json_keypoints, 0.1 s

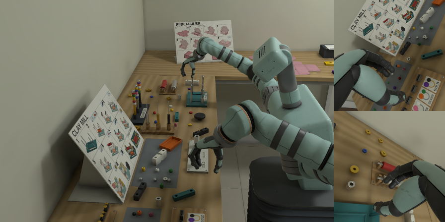R 492 -644 136, 2 5 -100, 86 -52 -1, 38, tips 12 14 104, 21 65 106, 5 64 105. L 398 356 228, 0 0 -100, -91 42 0, 40, tips 13 -13 105, 20 -65 106, 5 -66 105. Base. Camera 416 1170 783, 10 -90 -43, -100 -10 -2
{"right": {"points": [490.0, -649.5, 255.4, 467.8, -629.2, 135.8, 517.2, -659.0, 135.4], "thumb": [12.5, 14.4, 104.4], "index": [20.5, 64.8, 105.7], "middle": [4.9, 64.5, 105.5]}, "left": {"points": [398.0, 355.9, 347.6, 371.2, 368.4, 227.5, 425.3, 343.2, 227.6], "thumb": [12.9, -13.3, 104.5], "index": [19.8, -65.5, 105.6], "middle": [5.3, -65.8, 105.3]}, "base": [0.0, 0.0, 0.000]}

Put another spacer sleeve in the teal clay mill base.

{"right": {"points": [517.5, -631.7, 213.1, 493.3, -616.8, 93.0, 543.2, -646.2, 93.2], "thumb": [12.6, 14.7, 104.4], "index": [20.5, 65.1, 105.6]}, "left": {"points": [397.5, 356.0, 347.8, 370.6, 368.4, 227.7, 425.1, 343.0, 227.9], "thumb": [12.9, -12.2, 104.6], "index": [19.8, -65.7, 105.6], "middle": [5.3, -66.0, 105.3]}, "base": [0.1, -0.1, 0.000]}
